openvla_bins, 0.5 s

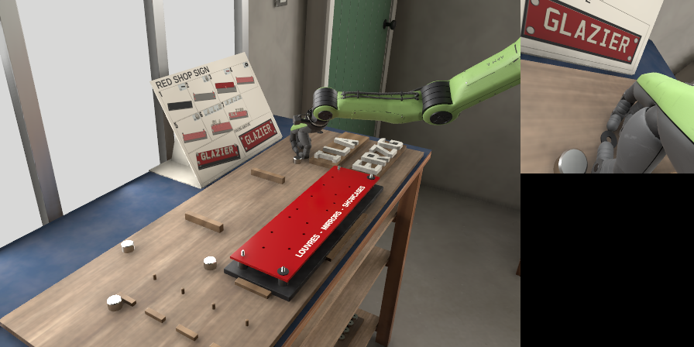R 118 -52 1368, -2 89 45, -36 -43 83, 7, tips 17 30 106, 18 62 107, 6 44 74, -10 40 66. Base. Camera 579, 1 -89 -45

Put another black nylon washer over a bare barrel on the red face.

128 126 127 128 129 128 0 129 132 126 128 125 127 129 128 126 128 128 126 128 128 128
